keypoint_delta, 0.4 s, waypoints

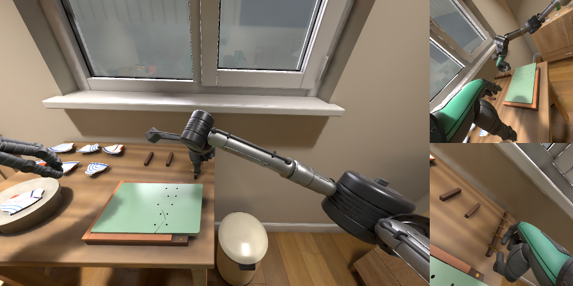R -45 345 372, 0 100 0, 0 0 100, 8, tips 18 31 106, 18 63 107, 6 44 74, -10 40 66, -21 39 59. L -337 224 175, 21 97 15, -77 26 -59, 93, tips 15 8 124, 21 -101 126, 4 -101 126, -13 -102 122, -28 -102 104. Base. Camera 390, 2 55 83, 100 -3 0

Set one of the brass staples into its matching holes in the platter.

R493518505500500497500500506t500500500i500500500m500500501r500500500l500500500 L500500500504498503497501498t500500500i500500500m500500500r500501500l500500500 B500500500
